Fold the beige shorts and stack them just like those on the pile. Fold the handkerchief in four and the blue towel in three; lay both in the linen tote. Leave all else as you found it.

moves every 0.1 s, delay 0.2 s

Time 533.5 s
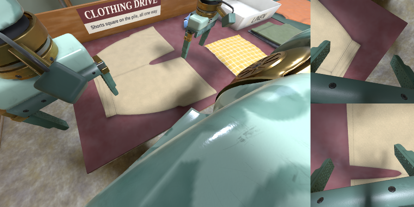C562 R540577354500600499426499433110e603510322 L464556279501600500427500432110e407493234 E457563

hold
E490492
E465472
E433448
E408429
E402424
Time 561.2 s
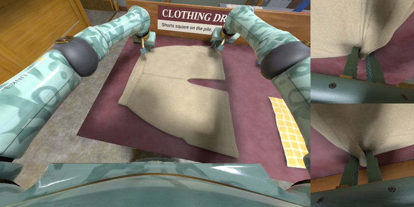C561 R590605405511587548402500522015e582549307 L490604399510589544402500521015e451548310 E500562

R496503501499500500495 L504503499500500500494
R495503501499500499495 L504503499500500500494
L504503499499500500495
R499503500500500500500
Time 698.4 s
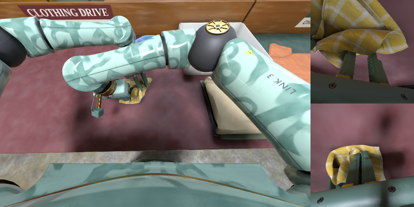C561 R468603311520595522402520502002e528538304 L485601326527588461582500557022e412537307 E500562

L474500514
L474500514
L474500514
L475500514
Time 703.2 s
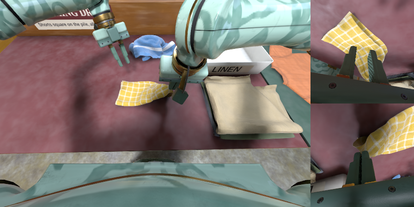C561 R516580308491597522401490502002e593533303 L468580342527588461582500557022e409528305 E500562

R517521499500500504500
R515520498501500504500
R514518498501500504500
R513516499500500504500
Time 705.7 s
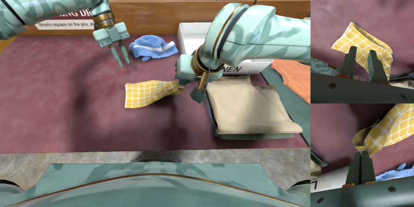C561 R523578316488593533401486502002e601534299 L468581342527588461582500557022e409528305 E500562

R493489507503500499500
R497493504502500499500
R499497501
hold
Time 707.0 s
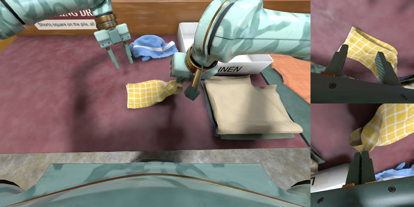C561 R522581315491595531401490502002e599538300 L469581341520592465588499548050e409528305 E500562

R507526487494499501500 L501503495507511502500
R507526488494499501500 L502503496507511502500
R506523489495500502500 L502503496507511502500
R505520491496500502500 L502502496507512503500
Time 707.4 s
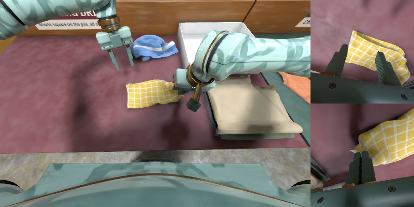C561 R525593309490597523401489502002e603546297 L469583339513595472594497534050e408528305 E500562

R505517493497499502523 L502502496507511503500
R506510496 L502502496507511502500
R508502498499500500524 L501503496507510502500
R509491499500500498500 L501502497506509502500
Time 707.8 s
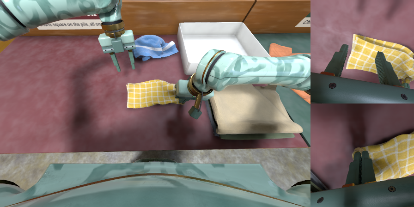C561 R527601306487597518401486502021e607552293 L470584337505598481599498517050e408528305 E500562

R507481499500500496510 L501501497505508502500
R498470500501500494500e487474514 L501501497505507501500
R487465501502501494511 L501501498504506501500
R480475501503500496500 L500501497502504501500
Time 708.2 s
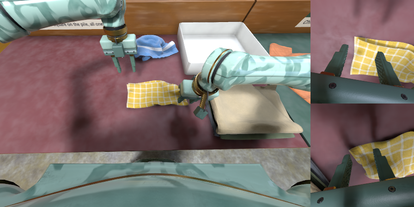C561 R530596306490598518401490502040e606545294 L471585336500599489600500504050e407529305 E500562

R478491501503500498500 L500501495501501500500
R475499501503500499500 L501501494501500500500
R471500501504500499500 L500501494502500500500
R466500500505500499500 L500501493
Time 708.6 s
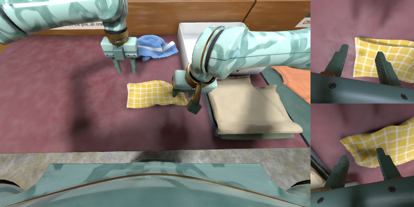C561 R521588306496597522400495502051e595537302 L471586334499600492600501499050e407529305 E500562

R463499500506500499500e457496515 L500502492502500500500
R460499501507499500500 L500502491
R458499501507499500500 L500502491502500500500
R458499501506500499500 L500502491
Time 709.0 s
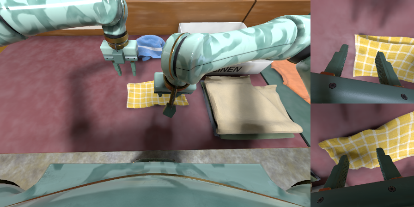C561 R508588307498596529400497502051e577535309 L471587332499600495600501499050e405529304 E500562

R459499500506500499500e453495503 L500502491502500499500
R460499500506499500500e456498500 L500502492502500500500
R462499500506499500500e459498498 L500501492502500500500
R465499501506500500500e462498496 L500501492
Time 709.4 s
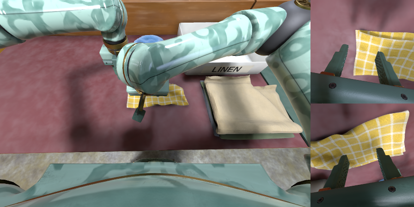C561 R488588308499592538400499501051e557532311 L471588328499600498600501499050e403530303 E500562

R468499501505500500500e465499494 L500501493501500500500
R473499500504500500500e472500494 L500501494501500500500
R479499500504499500500e478501495 L500501495501500500500
R487500500 L500500497
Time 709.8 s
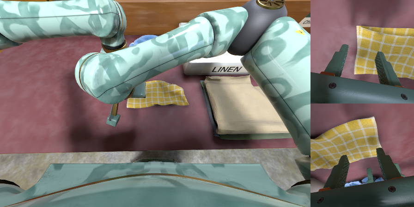C561 R474588308500589545400500501051e542531309 L471589325499600500600501499050e402530302 E500562

hold
R500499499500500500500
R501499499
hold
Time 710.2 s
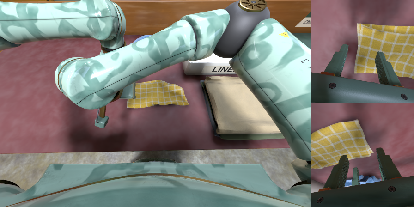C561 R471588308500588547400500500051e538531308 L471589325499600500600501499050e402530302 E500562

R501501500 L500501499
R502507500500499500500 L501508499500498500500
R504515500500497500500 L502515499500497499500
R505521500500496500500 L504522499500496499500
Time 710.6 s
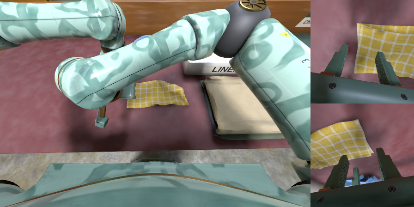C561 R471588308500588547400500500051e539532308 L471589325499600500600501500050e402531302 E500562

R506524500500495500500 L504524499500495499500
R506522500500495500500e509523501 L504523499500496499500
R505518500500496500500e508520500 L503519500500497499500
R503511500 L502511500
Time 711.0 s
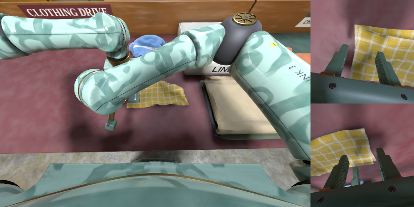C561 R473598308497588547400500494051e542541309 L472599324501600500600499506050e403537303 E500562

L501503499501499500500
L500499499
hold
hold
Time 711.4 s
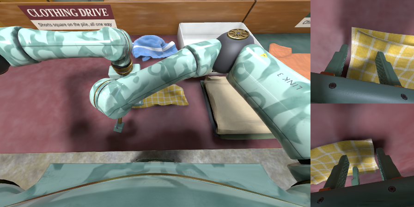C561 R474602309496588547400500491051e544544309 L473603324501600500600499508050e403539303 E500562

hold
R500500500 L500500499
R500501501 L500502499
R500502501 L500503500
R500502501 L500503500
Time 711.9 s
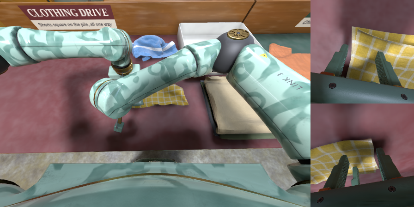C561 R474602309496588547400500491051e544544309 L473603324501600501600499508050e403539303 E500562

R500502501 L500503499
R500502501 L500503499
R500502501
R500502501 L500504499
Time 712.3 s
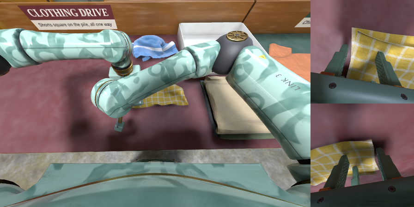C561 R474603310496588547400500491051e544545309 L473604325502600501600498508050e403540303 E500562

R500503501 L500503499
R500503501
R500503501
hold
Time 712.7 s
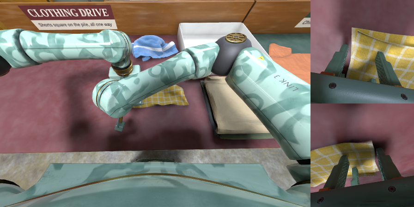C561 R474604310496588547400500491051e544546309 L473604325502600501600498509050e403540303 E500562

R501503501500500500492 L501503499499500500493
R503503501 L503503499
R505503501500500500486 L504503500499500501487
R505503501 L504503500500500501500
R505502501499500500493 L504503500500500500493
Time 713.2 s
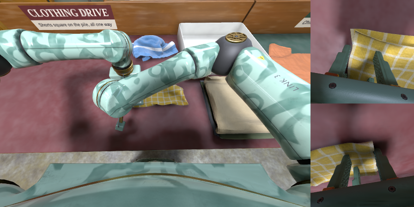C561 R475604311497588547400501491036e544546309 L474604325502600500600498509035e404540304 E500562

R505503501 L505503500
R504503500500500500493 L504503500500500500494
R505503500 L504503500
R505503500500500500493 L504503500500500500493
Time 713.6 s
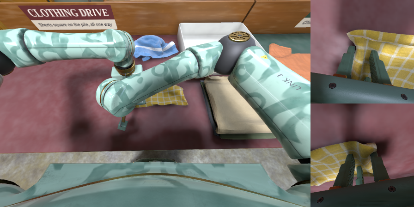C561 R477604311497588547400501491021e546545309 L476604325502600501600497509021e405541304 E500562

R505503501 L505503500
R505503501499500500495 L505503500499500500495
R505503501 L505503500
R505503500499500499494 L504503500500500500495
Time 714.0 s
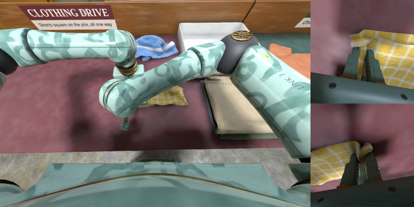C561 R479604311497588547400501491011e547545310 L478604325503600500600497509010e407541305 E500562

R504503500499500499494 L503503500500500500495
R503503500
hold
hold
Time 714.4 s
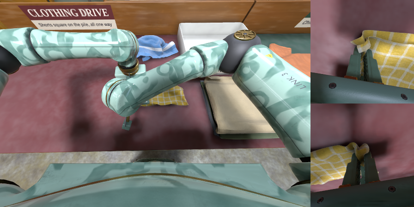C561 R480604311497588547400502491009e549545310 L478604325503600500600497509008e408541305 E500562

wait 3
R503497500500501499500 L503497500
R505490501 L505490501
R506482501499501499500 L506483501
R507478501 L507478501
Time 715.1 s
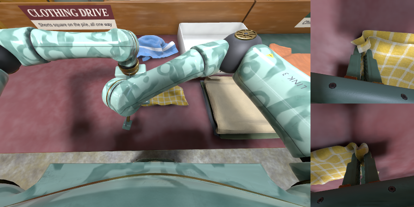C561 R481602311498588547400502492009e549543310 L479602325503600500600497509007e408539305 E500562

R507478501500500499500 L507477501
R507479501 L506479502
R506481500 L506481502
R505483500 L505484501
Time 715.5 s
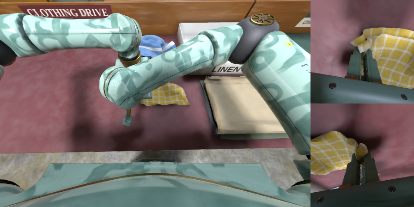C561 R483594312499588547400503492009e552535310 L482594326503600500600497508007e411533306 E500562

R503490500e503496500 L503491500
L501497500
hold
hold
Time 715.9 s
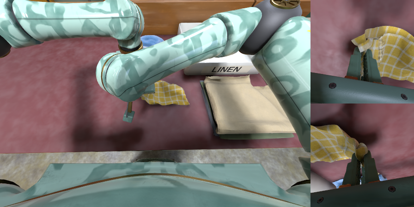C561 R485589312499588547400503492009e553532310 L484589326503600500600497509007e412530307 E500562

R503490500 L503489501
R506480501500500501500 L506479502501501500500
R509474502 L509474503
R510474502500501501500 L510474503500501501500
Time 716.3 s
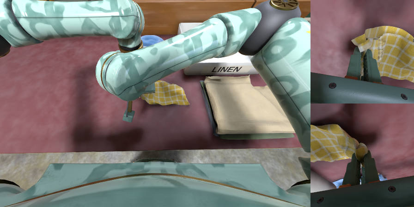C561 R486585313499588547400503492009e555529310 L485585327503600500600497508007e413528307 E500562

R511473503500502501500e514482498 L511472504500501501500
R512471503e515483497 L512471503500501501500
R513469503500501501500 L513469503500501501500
R513468503500501501500 L514468503500501501500
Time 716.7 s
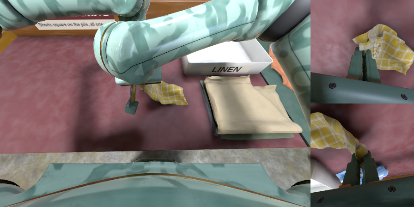C561 R490575314498588547400501493009e561521309 L489575328502600500600498507005e419519307 E500562

R513468503500502501500 L514468504500502501490
R513468503500502500500 L514469504
R513468503500502500500e512481492 L514469503501502500500
R513469502e513483493 L514469503
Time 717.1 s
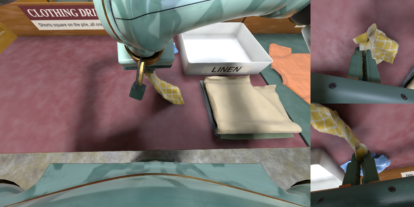C561 R496560316498588547400500496009e568512306 L495560330501600500600499504004e426511306 E500562

R513471502500502500500e512483491 L513471503500502500500e510491498
R512472502e511483491 L513472502e518484494
R511475501500502499500e509486492 L512475502500501501500
R511477501e508487492 L511477502501502501500
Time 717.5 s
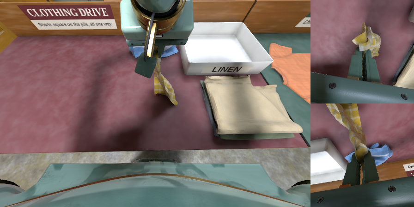C561 R501549317499588547400499498009e573505302 L500549331501600500600499502004e434505304 E500562

R509479501500502500500 L510480502
R507483501 L508483502
R504490500 L505490501500501499500
L501496500
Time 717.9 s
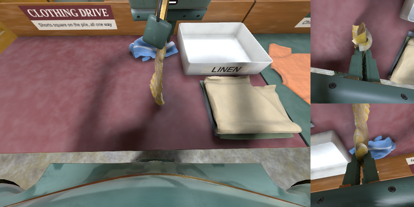C561 R505540318500588547400500500009e577500299 L505540332500600501600500500004e441499302 E500562

L499499499500500500500
hold
hold
L500500500
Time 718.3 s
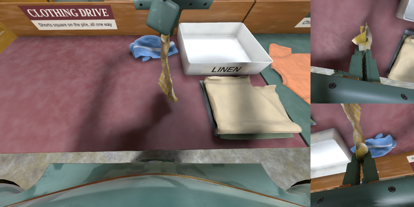C561 R506538318500588547400500500009e577500299 L506538332501600500600499499004e441499302 E500562

L500500500
hold
hold
hold
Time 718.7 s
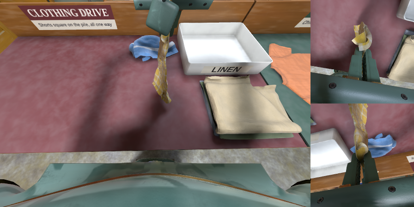C561 R506538318500588547400500500009e577500299 L506538332500600500600500499004e441499302 E500562

hold
hold
hold
hold
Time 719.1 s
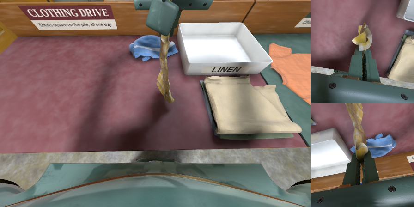C561 R506538318500588547400500500009e577500299 L506538332500600500600500499004e441499302 E500562

hold
hold
hold
hold
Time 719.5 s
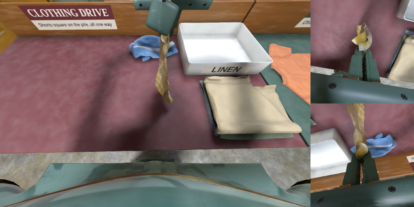C561 R506538318500588547400500500009e577500299 L506538332500600500600500499004e441499302 E500562

hold
hold
hold
hold
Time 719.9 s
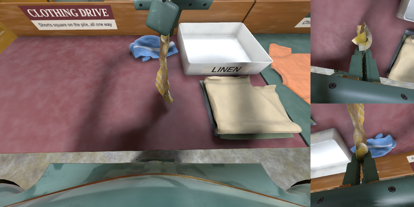C561 R506538318500588547400500500009e577500299 L506538332500600500600500499004e441499302 E500562

hold
hold
hold
hold
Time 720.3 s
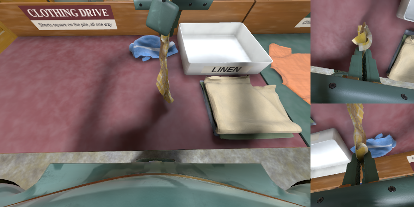C561 R506538318500588547400500500009e577500299 L506538332500600500600500499004e441499302 E500562

hold
R493498500 L493499500
R486496500 L486498501
R480496499 L480497501
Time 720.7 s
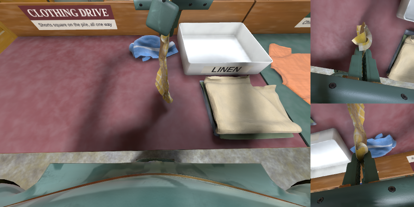C561 R505538318500588547400500500009e576499299 L505538332500600500600500499004e440499302 E500562

R479497499 L479497500
R480497499 L479497499500500501500
R479497499e478500502 L479498499
R479498498 L479498500
